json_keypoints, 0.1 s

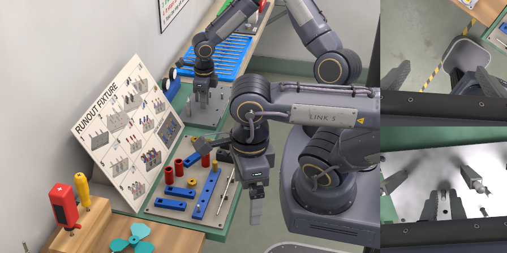R 482 -271 839, 0 0 -100, -2 -100 0, 18. L 210 414 1110, 0 0 -100, 42 -91 0, 110. Base. Camera 102 1078 1775, 25 -76 -59, -96 -28 -4
{"right": {"points": [482.3, -270.7, 958.6, 482.7, -251.3, 838.6, 481.9, -289.7, 838.6]}, "left": {"points": [210.0, 414.3, 1230.4, 237.3, 355.5, 1110.3, 182.2, 473.2, 1110.5]}, "base": [0.0, 0.0, 0.000]}

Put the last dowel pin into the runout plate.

{"right": {"points": [482.1, -267.4, 979.0, 482.4, -247.8, 859.0, 481.7, -286.3, 858.9]}, "left": {"points": [209.8, 414.4, 1230.3, 237.1, 355.6, 1110.3, 181.9, 473.3, 1110.4]}, "base": [0.1, -0.1, 0.000]}
